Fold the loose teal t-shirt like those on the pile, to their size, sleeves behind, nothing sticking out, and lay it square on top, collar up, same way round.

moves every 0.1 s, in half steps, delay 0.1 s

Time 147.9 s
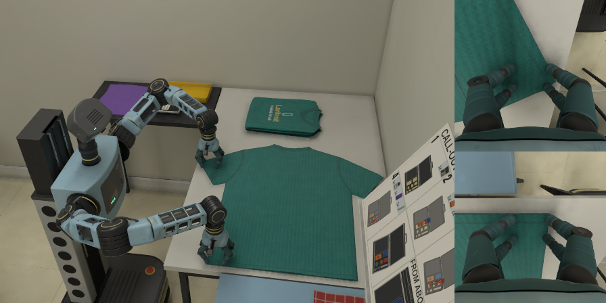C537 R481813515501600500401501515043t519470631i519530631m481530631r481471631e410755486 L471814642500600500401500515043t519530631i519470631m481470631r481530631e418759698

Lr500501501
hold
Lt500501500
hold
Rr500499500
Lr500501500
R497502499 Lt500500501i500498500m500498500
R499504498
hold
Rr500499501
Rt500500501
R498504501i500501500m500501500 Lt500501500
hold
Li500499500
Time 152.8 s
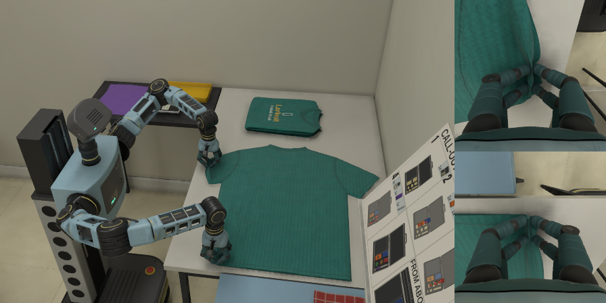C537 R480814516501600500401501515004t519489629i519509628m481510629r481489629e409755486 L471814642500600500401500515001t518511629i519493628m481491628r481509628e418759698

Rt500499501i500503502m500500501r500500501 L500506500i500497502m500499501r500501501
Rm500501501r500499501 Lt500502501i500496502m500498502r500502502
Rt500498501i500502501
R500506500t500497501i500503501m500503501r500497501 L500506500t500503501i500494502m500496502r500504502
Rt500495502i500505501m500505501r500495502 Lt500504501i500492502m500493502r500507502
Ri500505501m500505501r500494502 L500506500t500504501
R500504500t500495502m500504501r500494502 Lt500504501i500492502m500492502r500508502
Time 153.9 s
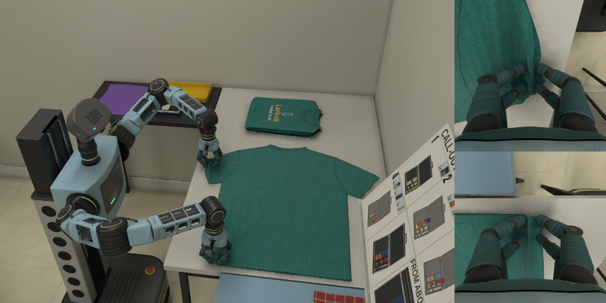C537 R480814516501600500401501515015t518486630i519516631m481517631r481485630e410755486 L471814642500600500401500515015t518517631i519485630m481486630r481515630e419759698

Rt500509497i500486494m500485494r500514494 Lt500487495i500519492m500518492r500481492
Rt500512495i500482491m500480490r500519490 Lt500487494i500520489m500522488r500478488
Rm500482491 L497504499i500519490m500521489r500479488
R497504499t500518491i500474484m500473484r500527483 Lt500481490i500527482m500529481r500471481
Rt500520489i500472481m500470481r500530480 Lt500480489i500529481m500531480r500469479
Ri500471481 Li500529480m500531479
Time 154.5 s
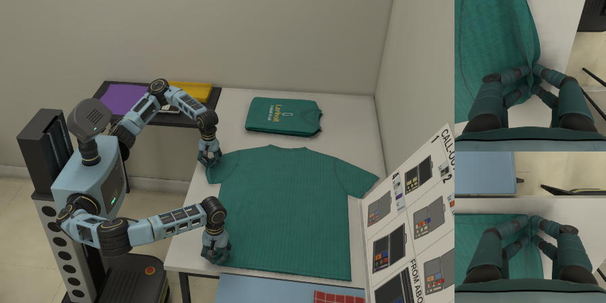C537 R481814516501600500401501515000t518491629i519507628m481508629r481491629e410755486 L471814642500600500401500515000t519509628i519493628m481491628r481508629e419759698

Ri500472481
Rt500521488i500470479m500469479r500532478 Lr500469478
Rm500469478
R499506498
L497506499
R497504499
L498504501
hold
R499506498
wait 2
R496502501 L496502501501500502500
R493498500501500502500 L493498500
R488494501501500504500 L488492501502500503500
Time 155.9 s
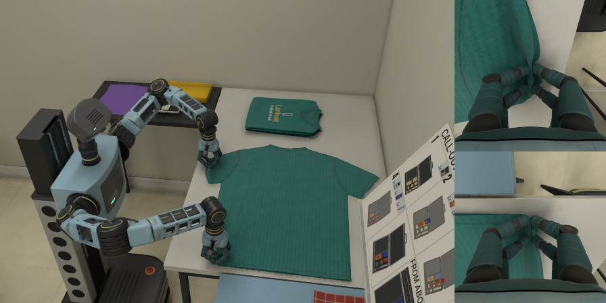C537 R480814516501600500401501515000t518491629i519507628m481508629r481491629e409755486 L471814642500600500401500515000t519509628i519493628m481491628r481508629e418759698

R482488502 L484486501501500504500
R478486503501500504500 L478484503501500504500
R472484504502500506500 L473484503502500506500
R466488503501500509500 L467488505502500506500
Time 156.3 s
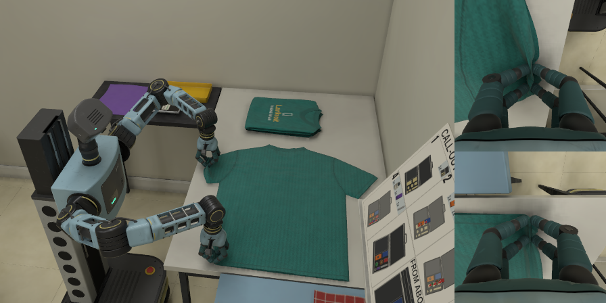C537 R478813516499600500401499515000t518491629i519507628m481508629r481491629e409755485 L469813643498600501401498515000t519509628i519493628m481491628r481508629e418759698

R464492504501500509500 L464490504501500509500
R460494505501500509500 L460494505501500509500
R458494506501500509500 L458494506501498509500
R456496505501500509500 L457496507501498509500
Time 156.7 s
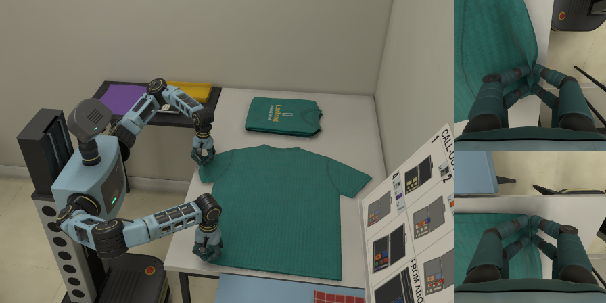C537 R472811517494600501401494515000t518491629i519507628m481508629r481492629e407754484 L463811643494600501401493515000t519509628i519493628m481491628r481508629e416760700

R457496507501500509500 L456496505501500509500
R456498505501500509500 L456498505501500509500
R456498505501500509500 L456498505501500509500
R456498505501500509500 L456498505501500509500
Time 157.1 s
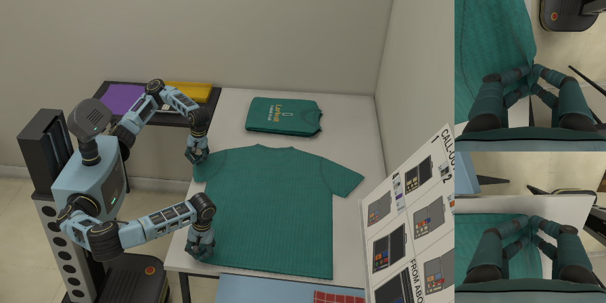C537 R466811518489599501402489515000t518491629i519507628m481508629r481492629e404754481 L456811644489599502402489515000t519509628i519493628m481492628r481508629e414762702

R457498507501500509500 L456498505501500509500m500531479
R457498507501500509500 L456500505501500509500
R458500506501500509500 L457500507501500509500
R458500506503500508500 L458500506501500509500e486502507
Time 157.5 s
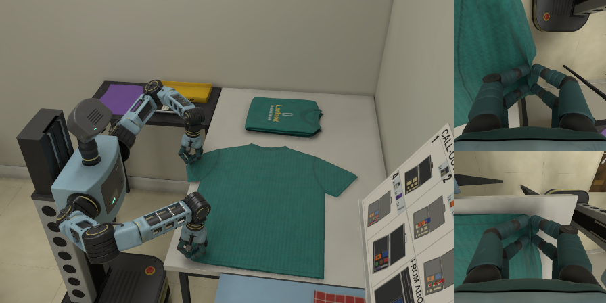C537 R459811519485599502402485515000t518491629i519507628m481508629r481492629e401754479 L449811645485599502402485514000t519509629i519494628m481492628r481508629e411764704

R458500506503500508500 L458498506502500511500e487504509
R456500505502500511500 L458498506e487504506
R457498504501500509500m500468478 L457500507503500508500
R458498506501500509500e487496494 L458500506501500509500t500479488
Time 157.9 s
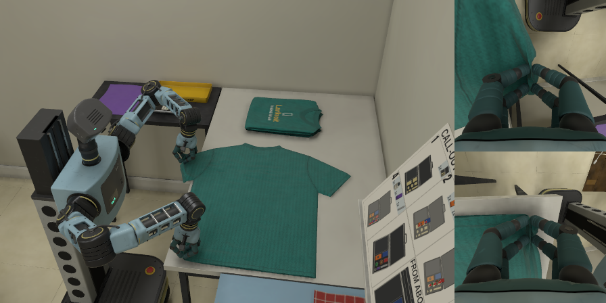C537 R452811520480598503403480514000t518491629i519507628m481508629r481492629e399754477 L443810646480598503403480514000t519509629i519494628m481492628r481508629e409765706

R461500507501500509500r500532477 L461500507501500509500
R466500506 L466500503501500509500
R472500504502500506500 L471500503
R478500503 L476500504502500506500
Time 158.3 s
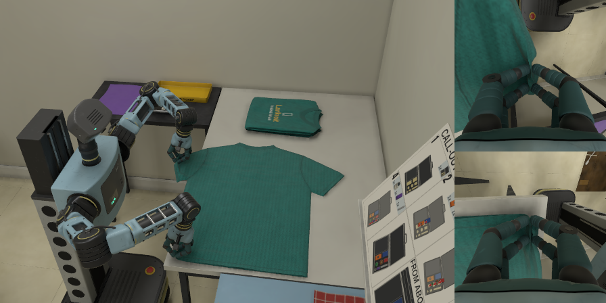C537 R447811521477597503404476514000t518491629i519507628m481508629r481492629e396754476 L437811647476597504404476514000t519509629i519494628m481492628r481508629e407767707

R481500501501500504500 L482498502
hold
L493498500
hold
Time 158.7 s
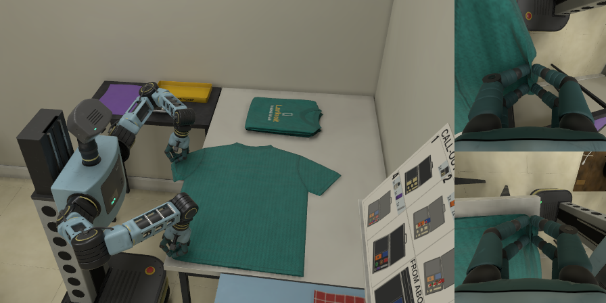C537 R444811521474597504404474514000t518491629i519507628m481508629r481492629e395754475 L434811648474596504405474514000t519509629i519494628m481492628r481508629e406769708

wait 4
R498496501 L500492500
R500494500 L502482499
R500490500501500502500 L504470499
R502488499 L508460497
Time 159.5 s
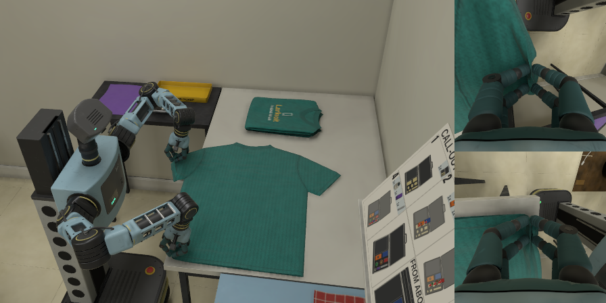C537 R444810521474597504405474514000t518491629i519507628m481508629r481492629e395754475 L434810648474596504405473514000t519509629i519494628m481492628r481508629e406768708

R503486498 L515448497
R506484498499500503500 L521442496
R508484497501500504500 L528438496501500502500
R511484498 L534440494e521454474
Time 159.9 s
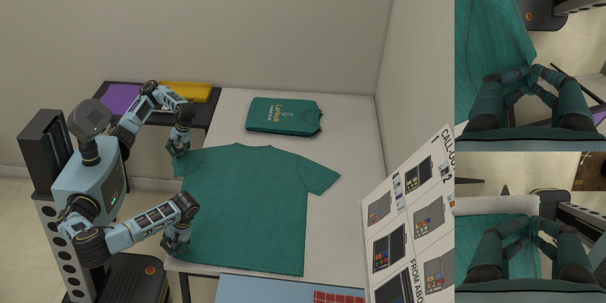C537 R444808521473596504405473514000t518491629i519507628m481508629r481492629e396754476 L436802647474596504405474514000t519509629i519494628m481492628r481508629e407765706

R512486497 L541442492e523452470
R512488497501500502500 L547446491e526452466
R512488497499500503500 L551450490
R515488497501500504500 L554454491500500500500
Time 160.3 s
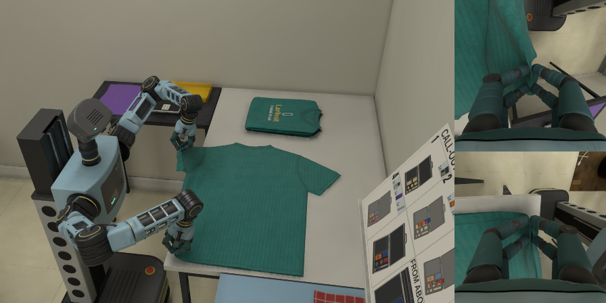C537 R446806521471596504405471514000t518491628i519507628m481508629r481492629e397753477 L443793646473596504405473514000t519509629i519494628m481492628r481508629e411757702

R515488497 L557458488
R515490497 L560462489
R515492497501500502500 L562468488501502502500
R517492496499500503500 L562472488
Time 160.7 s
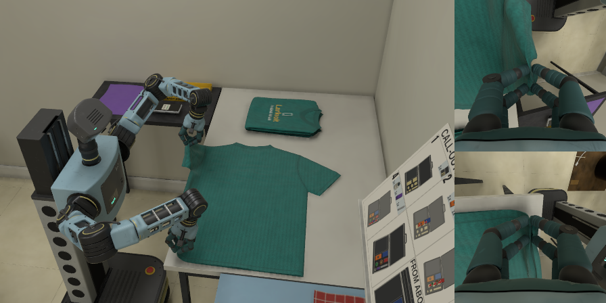C537 R449804520469595505406469514000t518491628i519507628m481508629r481492629e400752479 L452786645472596504405472514000t519509629i519494628m481492628r481508629e416752696

R518494498501500504500 L564478488e534474451
R517494496 L564480488500500500500e533476449
R515496497 L561484491e530480451
R512496497501500502500 L554488491e528484455
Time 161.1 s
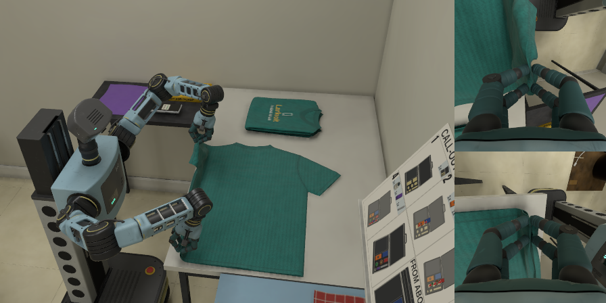C537 R452803520467594505407467514000t518491628i519507628m481508629r481492629e402752481 L463782643471596505405471514000t519509629i519494628m481492628r481508629e422748688

R511498498 L543492493e523488463
R507498500 L532496493e517492472
R504498499 L519498497e511496481
R500498500
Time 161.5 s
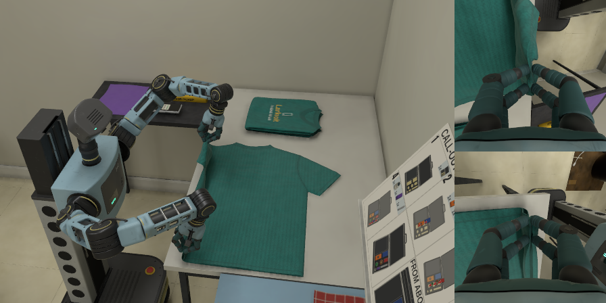C537 R454803519466594505407466514000t518491628i519507628m481508629r481492629e404752482 L471780641471596505405471514000t519509629i519494628m481492628r481508629e426745682

L500498500
hold
hold
hold
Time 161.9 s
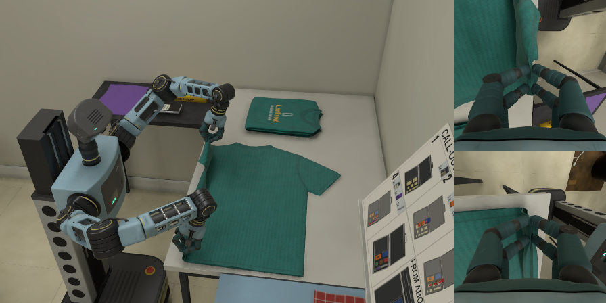C537 R454803519466594505407466514000t518491628i519507628m481508629r481492629e404752482 L472780641471596505405471514000t519509629i519494628m481492628r481508629e426745681

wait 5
R497500499e504490502 L498500501e503492501
Re506484501 Le502486503
Re506478498 Le504480507
R498502501e508478497 L497502499e506478508
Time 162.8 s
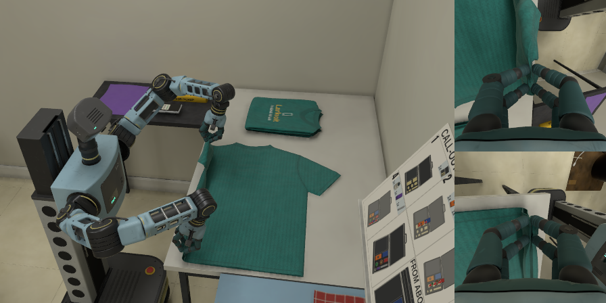C537 R454803519466594505407466514000t518491628i519507628m481508629r481492629e404751482 L472780641471596505405471514000t519509629i519494628m481492628r481508629e426744681

Re508474497 Le506474508
Re508470497 Le504470509
Re508468497 Le504466509
Re509466496 Le506466508
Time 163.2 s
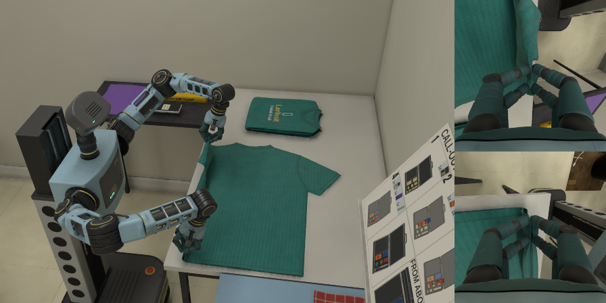C537 R454803519466594505407466514000t518492628i519507628m481508629r481492629e405747482 L472780641471596505405471514000t519509629i519494628m481492628r481508629e426740683

R497500499e509466496 Le506464508
Re511466498 Le506464508
Re511466498 Le506464508
Re512464499 Le507464507
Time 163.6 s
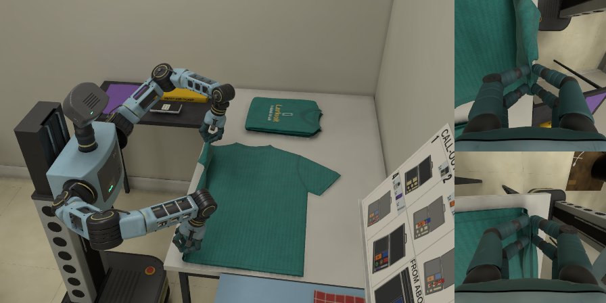C537 R454803519466594505407466514000t518491628i519507628m481508629r481492629e406742481 L472781641471596505405471514000t519509629i519494628m481492628r481508629e427735685

Re512464499 Le507462507
R497498499e513462501 Le508460504
Re513464501 Le508460504
Re511468502 Le507464503
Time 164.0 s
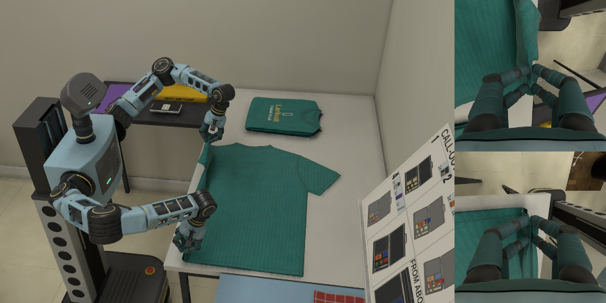C537 R454803519466594505407466514000t518492628i519507628m481508629r481492629e407736481 L472781641471596505405471514000t519509629i519494628m481492628r481508629e428728686

Re511474502 L497498499e506470501
Re509478503 Le506476501
R497496499e507482503 L498496501e504480499
Re507488503 L498496501e504486499
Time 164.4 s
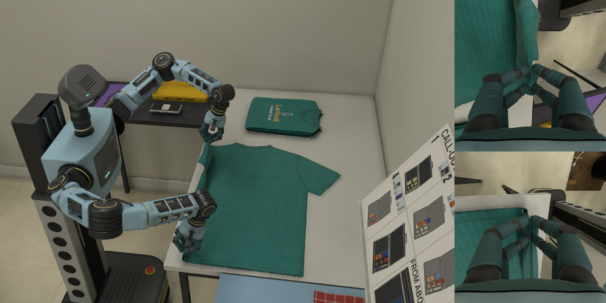C537 R454803519466594505407466514000t518492628i519507628m481508629r481492629e408731481 L472781641471596505405471514000t519509629i519494628m481492628r481508629e428723687

Le505490497
hold
hold
hold
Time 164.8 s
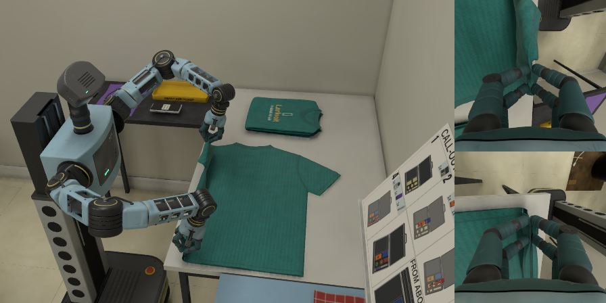C537 R454803519466594505407466514000t518492628i519507628m481508629r481492629e408729481 L472780641471596505405471514000t519509629i519494628m481492628r481508629e428721687

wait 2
L497498499
R494498499 L494498499 B502500500
R492498498 L489498498 B503501500
R487500499 L486498497 B505502500
R482500498 L482498498 B507502500
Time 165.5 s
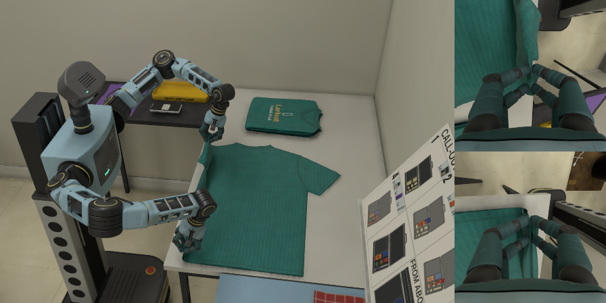C537 R455803519467594505407466514000t518492628i519507628m481508629r481492629e409729480 L472780641471596505405471514000t519509629i519494628m481492628r481508629e429721687

R477498498 L477498498 B509503500
R475498495 L473500496 B510503500
R471498496 L470500494 B511504500
R465498494 L465498494 B512504500
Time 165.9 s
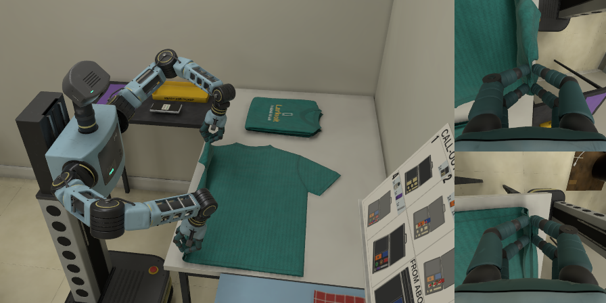C537 R455803519467594505407466514000t518492628i519507628m481508629r481492629e410729479 L473780641472596505405471514000t519509629i519494628m481492628r481508629e431721689

R462498494 L462498494 B514505500
R461498495 L461498495 B515505499
R460500493499500503500 L458498494 B515505499
R457500493 L458498494 B516505500
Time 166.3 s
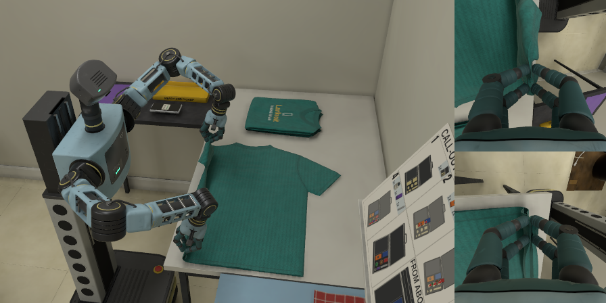C537 R455803519467594505407466514000t518492628i519507628m481508629r481492629e412729477 L473780641472596505405471514000t519509629i519494628m481492628r481508629e435722693

R454500492 L454498492 B516505500
R455498494 L454498492 B517506500
R455498494 L455500494 B516506500
R455498494 L455498494e484498513 B516506500
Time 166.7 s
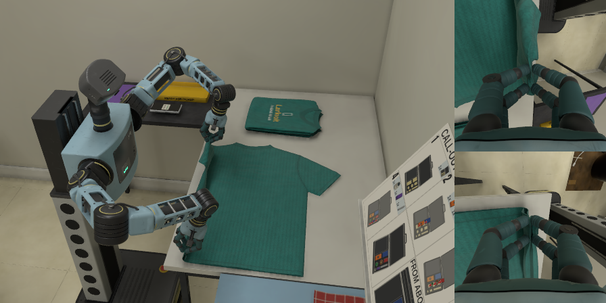C537 R455803519466594505407466514000t518492628i519507628m481508629r481492629e413729475 L473780641472596505405471514000t519509629i519494628m481492628r481508629e439722697

R455498494 L456500495 B516505499
R457500493 L455498494 B515505499
R460500493 L460498493 B514505500
R462500494 L461498495 B513504500
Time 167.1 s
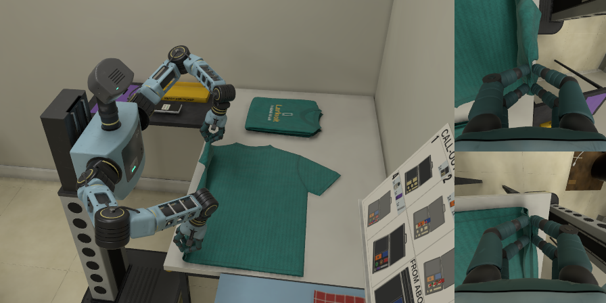C537 R455803519466594505407466514000t518492628i519507628m481508629r481492629e415730472 L473780641472596505405471514000t519509629i519494628m481492628r481508629e443723700

R463498495 L463498495 B513504500
R468498495 L468500495 B511504500
R472500494 L472500494 B510504500
R476498497 L474500498 B508503500
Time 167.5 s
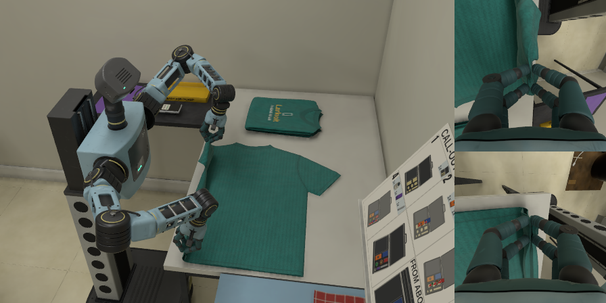C537 R455803519466594505407466514000t518492628i519507628m481508629r481492629e415732471 L473780641472596505405471514000t519509629i519494628m481492628r481508629e447723703

R479498497 L477498498 B507502500
R484498498 L483498499 B505501500
R489500498 L487498499
hold
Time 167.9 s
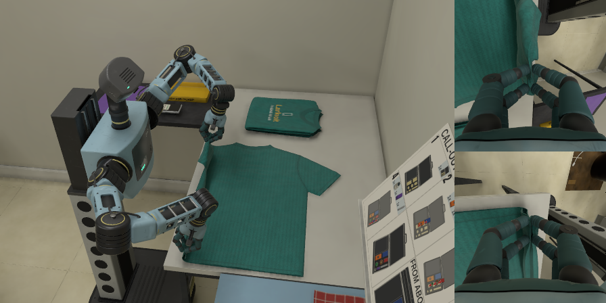C537 R455803519466594505407465514000t518492628i519507628m481508629r481492629e415733470 L472780641472596505405471514000t519509629i519494628m481492628r481508629e449724704

hold
hold
R498498501
hold
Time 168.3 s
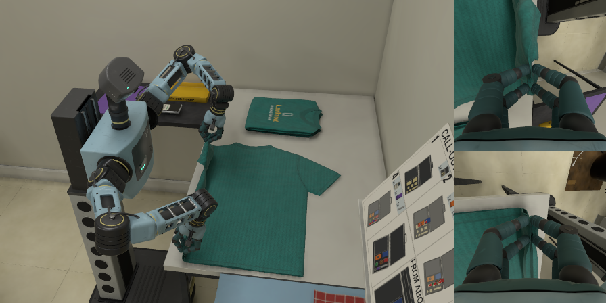C537 R454803519466594505407465514000t518492628i519507628m481508629r481492629e415733470 L472780641472596505405471514000t519509629i519494628m481492628r481508629e449724704

hold
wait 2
R500500500 L504500499
R503500501 L513500498
R506500498e508508502 L527500497
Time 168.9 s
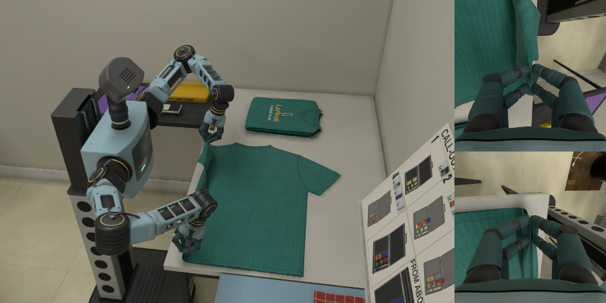C537 R454803519466594505407465514000t518492628i519507628m481508629r481492629e415733470 L472780641471596505405471514000t519509629i519494628m481492628r481508629e449724704

R511500498501500502500e510512501 L537500495501500502500
R513500498 L548500492
R515500497 L555502490499500503500
R518502498499500503500 L563502490
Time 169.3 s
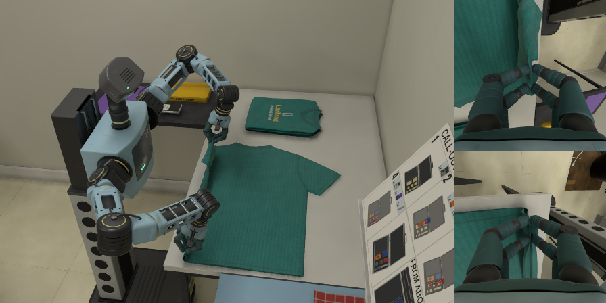C537 R456803519465594505407465514000t518492628i519507628m481508629r481492629e416735470 L477780640470595505406470514000t519509629i519494628m481492628r481508629e452723702

R519502497 L567504489499500503500
R519502497499500503500 L567508489
R519504497 L567512489501500502500e539492455
R518504498501500502500 L567520489e538496456
